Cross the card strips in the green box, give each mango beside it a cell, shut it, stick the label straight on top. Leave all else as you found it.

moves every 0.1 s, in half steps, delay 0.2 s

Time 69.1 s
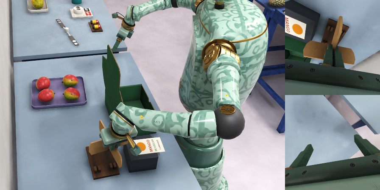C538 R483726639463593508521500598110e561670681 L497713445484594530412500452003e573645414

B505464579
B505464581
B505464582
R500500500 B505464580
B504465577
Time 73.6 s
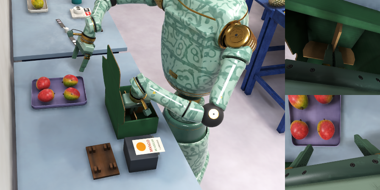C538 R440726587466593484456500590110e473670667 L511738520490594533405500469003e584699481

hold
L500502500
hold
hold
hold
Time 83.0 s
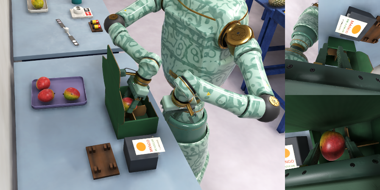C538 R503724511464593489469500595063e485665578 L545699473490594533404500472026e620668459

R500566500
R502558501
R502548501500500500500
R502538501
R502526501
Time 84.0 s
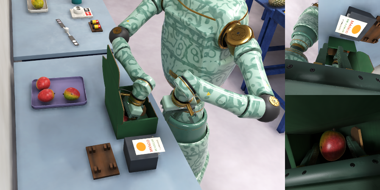C538 R500748509464593489470500595072e490679579 L545699473490594533404500472026e620668459

hold
R500462500
R499424502
R500398506
R502396518500498500500
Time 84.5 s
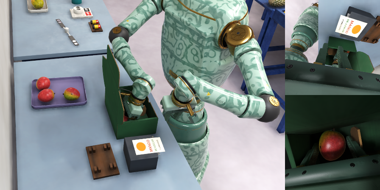C538 R500745510465593489470500595072e490678580 L545699473490594533404500472026e620668459

R500404549501496498500
R497418585501492496503
R493424607503490497500
R487426611503488497500
R480422608504488495500
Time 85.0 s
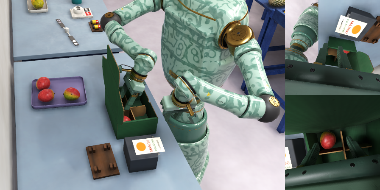C538 R500721519466593487466501594075e478664586 L545699473490594533404500472026e620668459

R471418602504488495503
R461412596504488495500e458442608
R450412590503486497500e469452614
R438414583503484497500e480460619
R426416574503484497504e490468620
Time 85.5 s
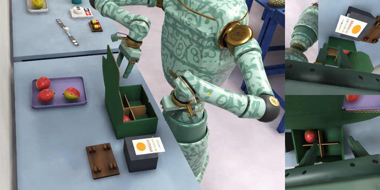C538 R494700546471594484456501590078e464648610 L545699473490594533404500472026e620668459

R412424562503482499500e498482615
R399436551500482500500e505502598
R385458537500480500500
R375484524500480500500
R374516509499480504500
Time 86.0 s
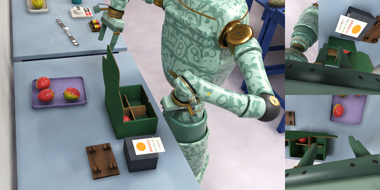C538 R473680564476595480442502582082e462643640 L545699473490594533404500472026e620668459

R379544496498482506503
R389568487498484506500
R400584481498486506500
R414594478496486505500
R425598477496488505500
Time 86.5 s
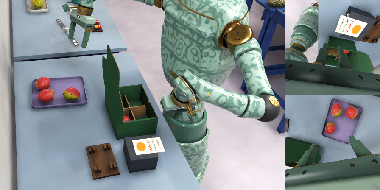C538 R442685566478595475429502570085e463655647 L545699473490594533404500472026e620668459

R438592478498492506500
R450586480498494506500
R460578482499494504500
R464574482499494504500
R467570481499494504500
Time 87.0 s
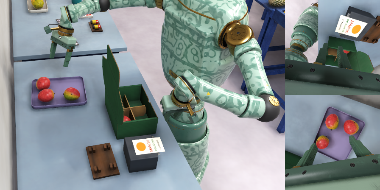C538 R423709561478593472422501563085e465669641 L545699473490594532404500472026e620668459

R470566484497494503500
R482542491
R493516495
R501500496
hold
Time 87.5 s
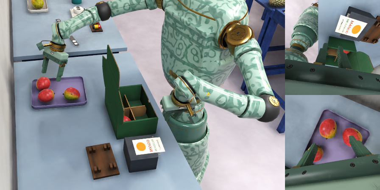C538 R415726557478593470419500559085e466676634 L545699473490594533404500472026e620668459

R502502494500502500496
R499514474500506500500
R497530452500510500500
R491552451
R485566466 L500500500
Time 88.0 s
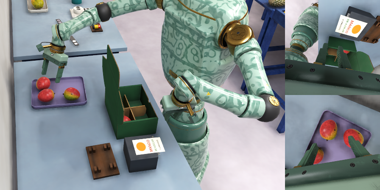C538 R414727555478593470420500561081e467677632 L545699473490594533404500472026e620668459

R485566479
R487556484499502502497
R490540487499502502497
R493526491500500500497
R495514496
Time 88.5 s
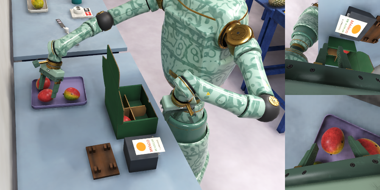C538 R411743546477593471423500563078e470681617 L545699473490594532404500472026e620668459

R498506499499500502497
R500502500
R500500500500500500497
hold
R500498500500500500497
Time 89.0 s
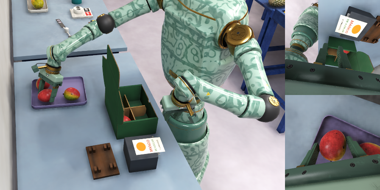C538 R410747545476593471423500563072e472682613 L545699473490594533404500472026e620668459

hold
R501498503500500500497
hold
R502494501500500500497
R500468500500500500497
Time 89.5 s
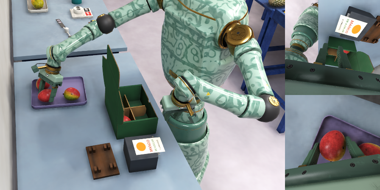C538 R410747545476593471422500563066e472682612 L545699473490594533404500472026e620668459

R500434500500500500497
R502406501500500500497
R507392505502500501497
R519390512504502500497
R535392520508504497497
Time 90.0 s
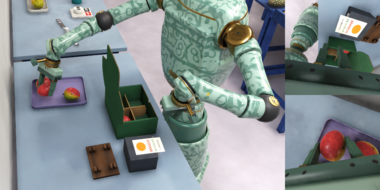C538 R410735545476593471423500563064e469678616 L545699473490594533404500472026e620668459

R559398531513506494497e480456541
R577402540516506493497e481452544
R587410547517506494497e484450541
R592412546519508495497e487444534
R596418546519510495497e488436525
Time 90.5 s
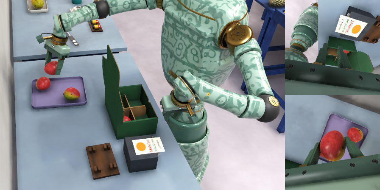C538 R422709551478595479425497566063e464668627 L545699473490594533404500472026e619668459

R600424545519510495497e490430520
R605430545517510494497e493422517
R612438543517512496497
R618450539516514498497
R623464532513514499497
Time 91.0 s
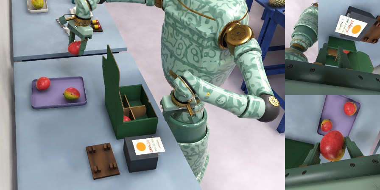C538 R447688562480598496430489571063e461652634 L545699473490594533404500472026e620668459

R626484519506518502497
R624508505500522504497e505460459
R612538483495522507497
R596564462488522508497
R573584445483522511497
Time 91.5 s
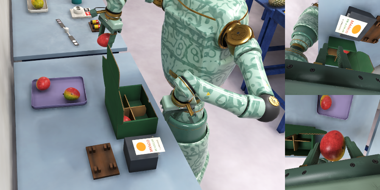C538 R478682568478597506442482580063e462634631 L545699473490594533404500472026e619668459

R552594432479522509497e507562415
R531594426480518507500e512580425
R517590427480514507500
R508578435483512506500
R503570441485510505500
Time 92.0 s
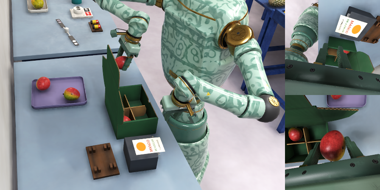C538 R495703554470595498460489591063e464645610 L545699473490594533404500472026e619668459

R498562445487508506500
R497556452488508504500
R499534470
R500514489496502500500
hold
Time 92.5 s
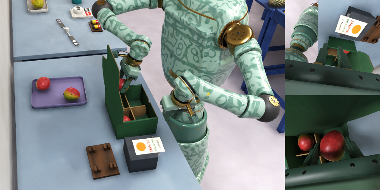C538 R495721539465593490469499595063e469660600 L545699473490594533404500472026e620668459

R502498501
R501502498500500500497e502510501
R490522494500500500497
R478544491500500500497
R481558495500500500497
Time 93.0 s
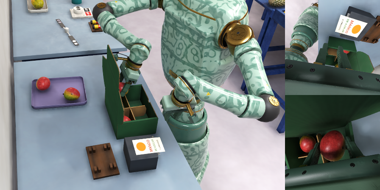C538 R495723537465593489470500595063e470663600 L545699473490594533404500472026e620668459

R493564497499500502497
R502560501
R504552501
R502542501
R500536500
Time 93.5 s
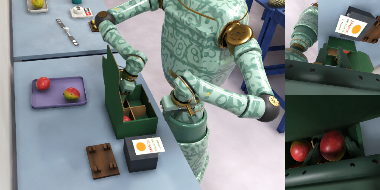C538 R491738536464593489470500595063e472673601 L545699473490594533404500472026e620668459

R502526501
R502516501500500500510
R501506503500500500509
R499502502
hold
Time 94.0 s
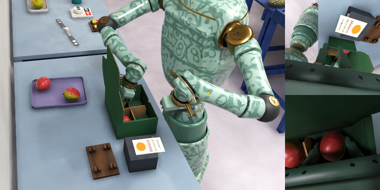C538 R491747536464593489470500595073e474679602 L545699473490594533404500472026e620668459

hold
hold
hold
hold
R500460500
R499420502
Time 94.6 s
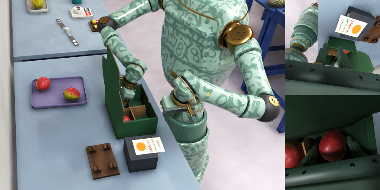C538 R491747536464593489470500595072e474679602 L545699473490594533404500472026e620668459

R499398508501498498500
R498402521
R492426559500494494500
R485454599502490490503
R475474625502488488500
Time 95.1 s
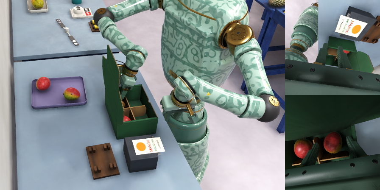C538 R491729538465593488469500595072e469668603 L545699473490594533404500472026e620668459

R467482631501484486500
R455488626502480484500
R443492619500478483504
R424500603499474485500
R404506583496470488503
